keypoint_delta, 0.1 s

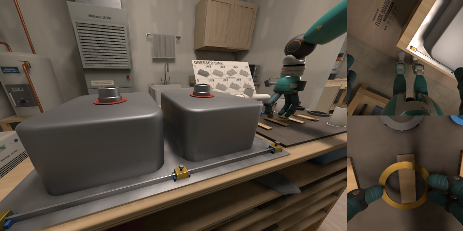R 402 156 430, 0 100 0, 96 0 28, 54, tips 0 -36 136, 12 35 138, -12 36 138. L -309 -153 107, 0 100 0, 70 0 72, 126, tips 0 75 145, 12 -74 147, -12 -74 147. Base. Head -46 20. Camera 196, 0 34 94, 100 0 0

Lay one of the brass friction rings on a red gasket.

R481479495515500504486500496t500504499i500498499m500498499 L500500500 B500500500
